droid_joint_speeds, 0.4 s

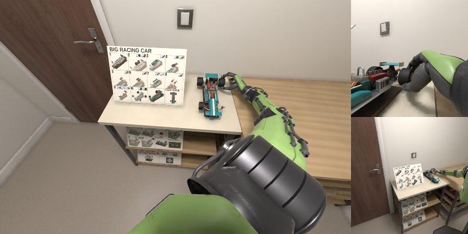R joints 2 62 31 50 95, 454 -693 64, 82 23 -52, 56 -52 65, 46, tips 15 16 124, 23 77 125, 6 77 125, -10 43 56. Torso joints 624. Base. Head -38 52. Camera 109 -47 572, 48 -38 -79, -61 -79 0

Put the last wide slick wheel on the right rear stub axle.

[-0.02, 0.01, 0.06, -0.04, 0.01, 0.67, -0.004, 0.000, 0.000, 0.003, 0.000, 0.001, 0.002, 0.001, 0.003, 0.000, 0.000, 0.000, 0.000, 0.000, 0.000, 0.000, 0.00, 0.00]
